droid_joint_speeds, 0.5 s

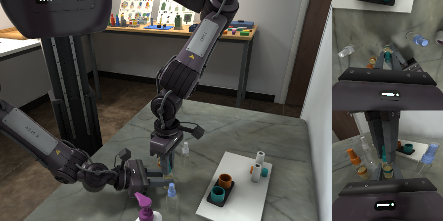R joints 36 7 -115 47 29 25 -123, 395 162 35, 22 94 -26, 97 -23 0, 28. L joints 59 40 -97 94 -64 -25 -8, 395 164 76, 0 0 -100, 54 -84 0, 20. Torso joints 864. Base. Camera 898 -110 573, -77 42 -47, 48 88 -1

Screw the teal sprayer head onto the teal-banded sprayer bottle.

[0.00, 0.00, 0.00, 0.01, 0.00, -0.01, 0.00, 0.82, 0.29, -0.06, -0.40, 0.04, 0.18, 0.16, -1.88, 0.91, -0.001, 0.000, 0.000, 0.000]
